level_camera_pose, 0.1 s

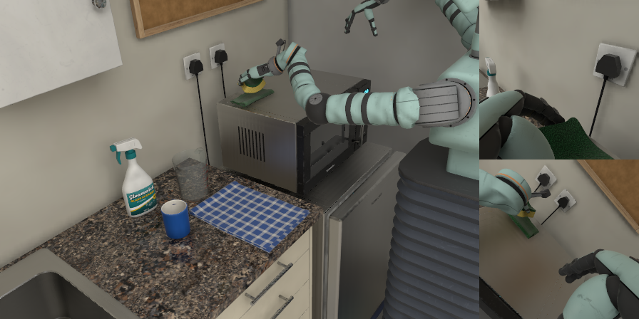R 371 389 1492, 0 100 0, -77 0 64, 81, tips 13 -10 103, 18 89 104, 3 90 105. L -3 544 1543, -33 63 70, 91 0 42, 61, tips 12 1 104, 18 -71 105, 4 -75 105. Camera 871, -4 49 87, 100 7 0
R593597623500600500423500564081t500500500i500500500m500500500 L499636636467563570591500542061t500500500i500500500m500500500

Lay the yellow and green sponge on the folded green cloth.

L500637642466561572590500543045t500497500i500502500m500504500
